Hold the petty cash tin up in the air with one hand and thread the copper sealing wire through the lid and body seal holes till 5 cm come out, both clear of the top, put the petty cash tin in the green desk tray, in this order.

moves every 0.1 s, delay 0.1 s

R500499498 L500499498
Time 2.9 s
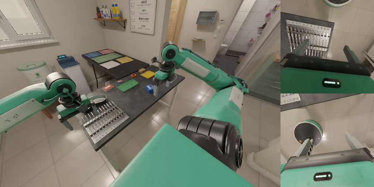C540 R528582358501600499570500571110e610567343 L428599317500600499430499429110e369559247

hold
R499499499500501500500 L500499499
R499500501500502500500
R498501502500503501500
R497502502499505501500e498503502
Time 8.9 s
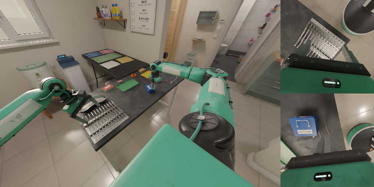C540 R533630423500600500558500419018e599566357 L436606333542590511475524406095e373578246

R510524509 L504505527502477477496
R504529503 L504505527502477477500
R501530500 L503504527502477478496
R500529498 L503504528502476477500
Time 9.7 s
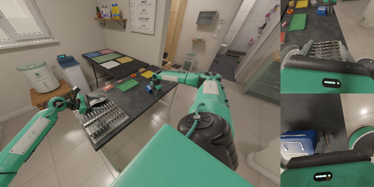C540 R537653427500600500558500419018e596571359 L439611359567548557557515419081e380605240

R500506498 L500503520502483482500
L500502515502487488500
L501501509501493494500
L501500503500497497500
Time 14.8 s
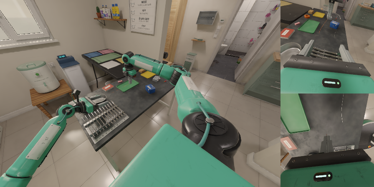C540 R478612419500600500573500431000e561572373 L439613368561531573577500436081e387615238

R470494478500499500500
R475497473e482500502
R477498472e486500501
R478499473e484502501
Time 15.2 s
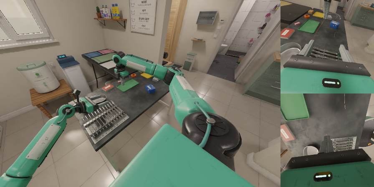C540 R465610409500600500574500433000e551572375 L439613368561531573577500436081e387615238

R480499475
R483499478
R488499484
R494499491
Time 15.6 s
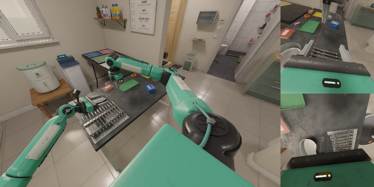C540 R457610399500600500574500433000e546573375 L439613368561531573577500436081e387615238

R498499496
hold
hold
hold
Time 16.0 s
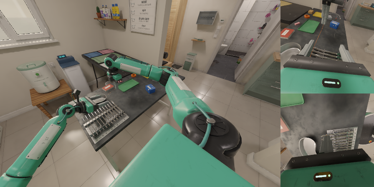C540 R456610398500600500574500433000e544573375 L439613368561531573577500436081e387615238

hold
hold
hold
hold
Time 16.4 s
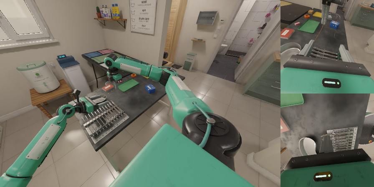C540 R456610398500600500574500433000e544573375 L439613368561531573577500436081e387615238

hold
hold
hold
hold
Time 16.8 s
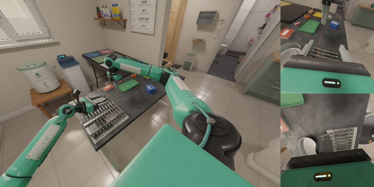C540 R456610398500600500574500433000e544573375 L439613368561531573577500436081e387615238

hold
hold
hold
hold
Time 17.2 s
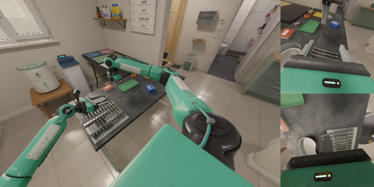C540 R456610398500600500574500433000e544573375 L439613368561531573577500436081e387615238

hold
hold
hold
hold
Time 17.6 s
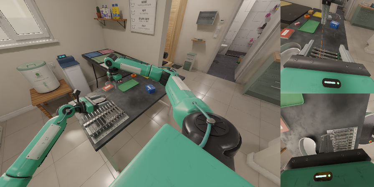C540 R456610398500600500574500433000e544573375 L439613368561531573577500436081e387615238

hold
hold
hold
hold
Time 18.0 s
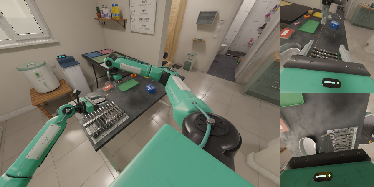C540 R456610398500600500574500433000e544573375 L439613368561531573577500436081e387615238

hold
hold
hold
hold
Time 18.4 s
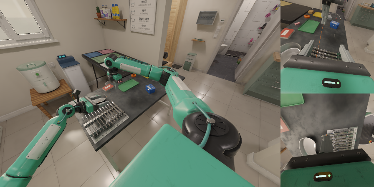C540 R456610398500600500574500433000e544573375 L439613368561531573577500436081e387615238

hold
hold
hold
hold
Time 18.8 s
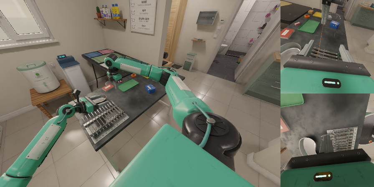C540 R456610398500600500574500433000e544573375 L439613368561531573577500436081e387615238

hold
hold
hold
hold
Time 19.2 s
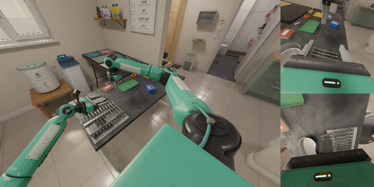C540 R456610398500600500574500433000e544573375 L439613368561531573577500436081e387615238

hold
hold
hold
hold
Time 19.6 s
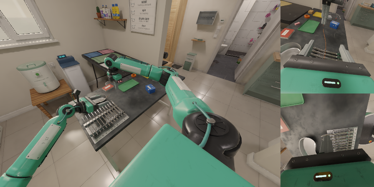C540 R456610398500600500574500433000e544573375 L439613368561531573577500436081e387615238

hold
hold
hold
hold
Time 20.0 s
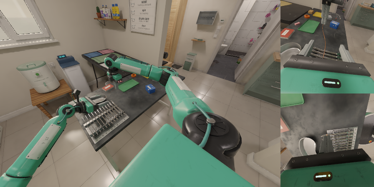C540 R456610398500600500574500433000e544573375 L439613368561531573577500436081e387615238

hold
hold
hold
hold
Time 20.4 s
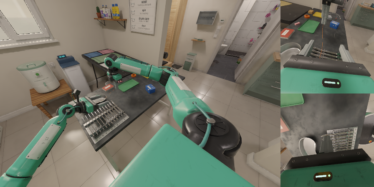C540 R456610398500600500574500433000e544573375 L439613368561531573577500436081e387615238

hold
hold
hold
hold
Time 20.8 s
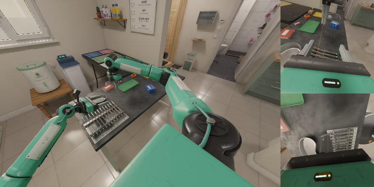C540 R456610398500600500574500433000e544573375 L439613368561531573577500436081e387615238

hold
hold
hold
hold
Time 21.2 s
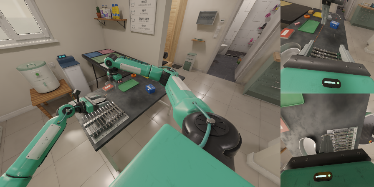C540 R456610398500600500574500433000e544573375 L439613368561531573577500436081e387615238

hold
hold
hold
hold
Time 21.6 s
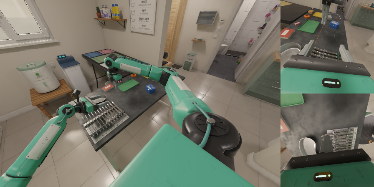C540 R456610398500600500574500433000e544573375 L439613368561531573577500436081e387615238

hold
hold
hold
hold
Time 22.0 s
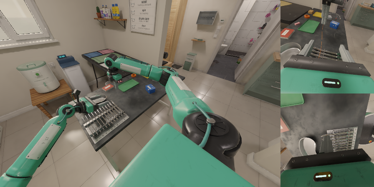C540 R456610398500600500574500433000e544573375 L439613368561531573577500436081e387615238

hold
hold
hold
hold
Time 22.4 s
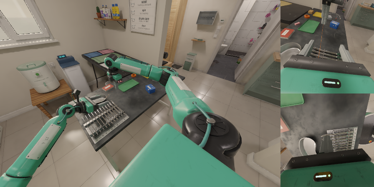C540 R456610398500600500574500433000e544573375 L439613368561531573577500436081e387615238

hold
hold
hold
hold
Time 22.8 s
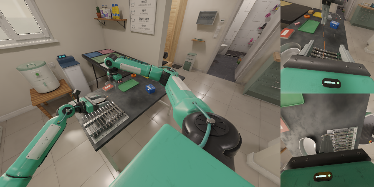C540 R456610398500600500574500433000e544573375 L439613368561531573577500436081e387615238

hold
hold
hold
hold
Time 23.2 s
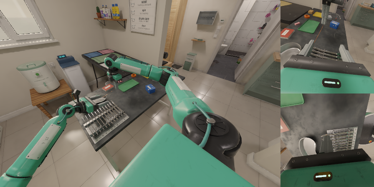C540 R456610398500600500574500433000e544573375 L439613368561531573577500436081e387615238

hold
hold
hold
hold
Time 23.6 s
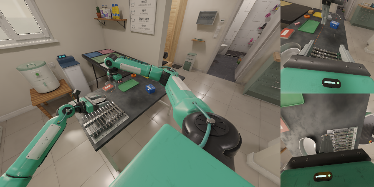C540 R456610398500600500574500433000e544573375 L439613368561531573577500436081e387615238

hold
hold
hold
hold
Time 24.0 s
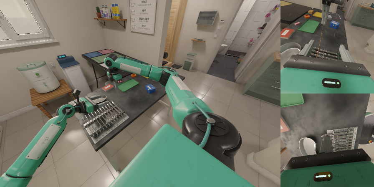C540 R456610398500600500574500433000e544573375 L439613368561531573577500436081e387615238

hold
hold
hold
hold
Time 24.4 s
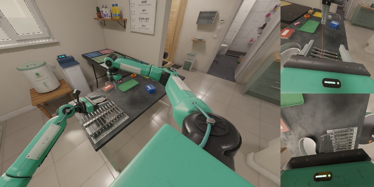C540 R456610398500600500574500433000e544573375 L439613368561531573577500436081e387615238

hold
hold
hold
hold
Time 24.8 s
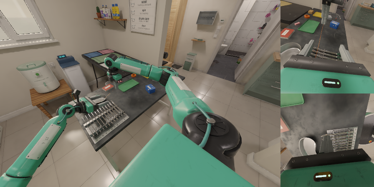C540 R456610398500600500574500433000e544573375 L439613368561531573577500436081e387615238

hold
hold
hold
hold
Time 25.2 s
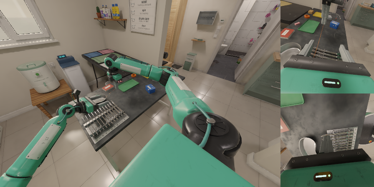C540 R456610398500600500574500433000e544573375 L439613368561531573577500436081e387615238

hold
hold
hold
hold
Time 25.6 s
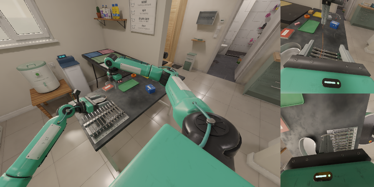C540 R456610398500600500574500433000e544573375 L439613368561531573577500436081e387615238

hold
hold
hold
hold
